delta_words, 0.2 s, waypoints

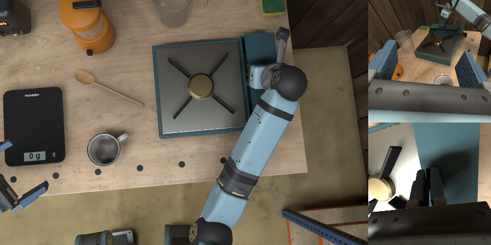R 193 904 243, -21 89 41, 98 19 9, 7. L -292 673 -5, 84 7 54, 48 37 -79, 94. Camera 1030, 1 99 12, 100 -1 0

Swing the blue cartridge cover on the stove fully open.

R right 12 up 9 away 1 tipnear 1 tipleft 8 close 7 L right 0
